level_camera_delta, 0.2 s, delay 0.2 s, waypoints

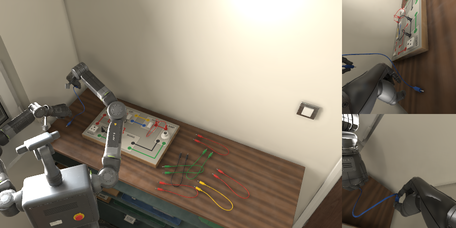R -527 1270 1381, 14 97 22, -85 0 53, 0, tips 15 36 124, 16 57 125, 7 45 63, -10 43 56, -22 41 51. L -611 1439 1295, -3 88 48, -96 10 -25, 12, tips 15 -27 124, 15 -65 125, 6 -44 74, -10 -40 66, -22 -39 60. Base. Camera 2364, 1 74 68, 100 -2 0

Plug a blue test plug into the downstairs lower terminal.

R501500499500500500499t503525489i505476488m500500500r500500500l501499501 L502500499501499500499t500500500i500500501m500500500r500500500l500500500 B500500500
